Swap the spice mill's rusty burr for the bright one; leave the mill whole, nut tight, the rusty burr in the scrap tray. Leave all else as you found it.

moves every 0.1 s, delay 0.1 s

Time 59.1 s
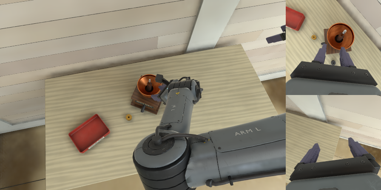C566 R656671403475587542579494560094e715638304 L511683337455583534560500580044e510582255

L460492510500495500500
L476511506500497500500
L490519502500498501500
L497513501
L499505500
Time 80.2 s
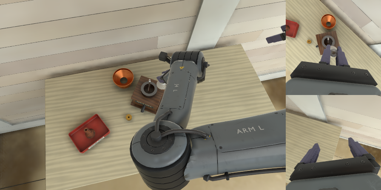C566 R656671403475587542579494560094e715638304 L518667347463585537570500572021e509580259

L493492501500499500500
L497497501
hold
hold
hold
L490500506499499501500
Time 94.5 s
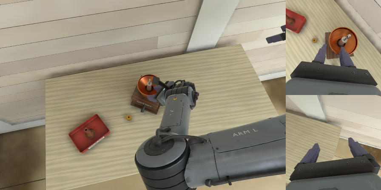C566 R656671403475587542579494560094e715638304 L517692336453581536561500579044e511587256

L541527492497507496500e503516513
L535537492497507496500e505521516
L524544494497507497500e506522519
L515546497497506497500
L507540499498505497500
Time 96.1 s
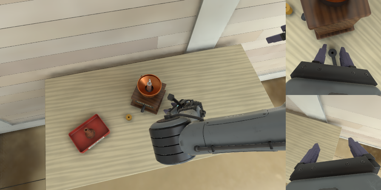C566 R656671403475587542579494560094e715638304 L534728333466587537574500568044e519607272

L500512500
L500506500
hold
hold
L500500500
hold
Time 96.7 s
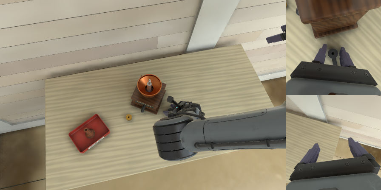C566 R656671403475587542579494560094e715638304 L534732332466587537573500568044e520609273

L500500500499499499460
L500500500499499499460
L500500500500500500460
L500500500500500500461
L500500500500500500500
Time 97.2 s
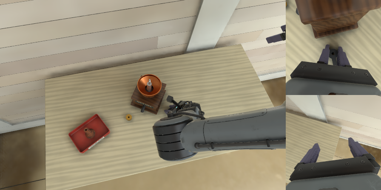C566 R656671403475587542579494560094e715638304 L534732333467587536573500568027e520609273

hold
L500498500
L500488500
L500475500
L498463501
L496456502e486473485
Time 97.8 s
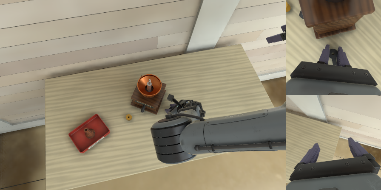C566 R656671403475587542579494560094e715638304 L534724333467587536573500568027e517603268

L493453504500499500500e487471484
L490454507e490473483
L486456509500499500500
L482458512
L477461515500499500500
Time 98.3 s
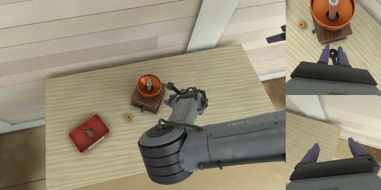C566 R656671403475587542579494560094e715638304 L529699336466587536572500569027e511589260

L474463516
L473465518
L472468518500499500500
L476475515
L482482512
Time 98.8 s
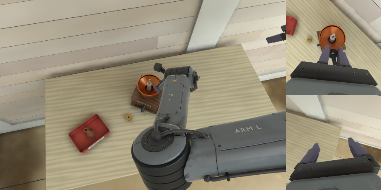C566 R656671403475587542579494560094e715638304 L515679345465587536571500570027e509581259

L490490507
L495495504
hold
L500500501500499499500
L500500500
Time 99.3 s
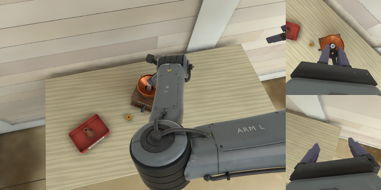C566 R656671403475587542579494560094e715638304 L511676348465587535571500570027e509580259

hold
L499499501499500500500
L495500506498500501500
L491501511498500502500
L491501511498500502500e499500517
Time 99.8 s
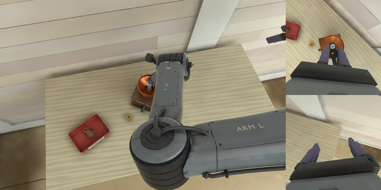C566 R656671403475587542579494560094e715638304 L509676350465587534571502571027e509581263

L493502508498500502500
L495503505
L498504502499500501500
L499505501
L500505501
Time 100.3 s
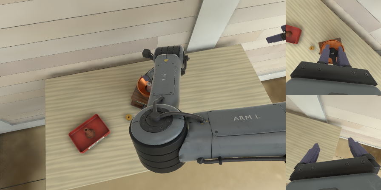C566 R656671403475587542579494560094e715638304 L506678353462587531571506571027e509581268

L500506500
L500507499
L500505499
hold
hold
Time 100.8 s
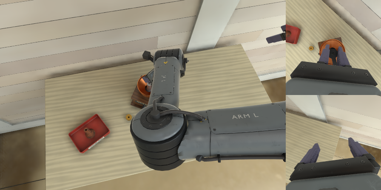C566 R656671403475587542579494560094e715638304 L506681353462587531571506571027e509583268

L501503501
L502507501
L501509501
L501510501
L501512500502501498500
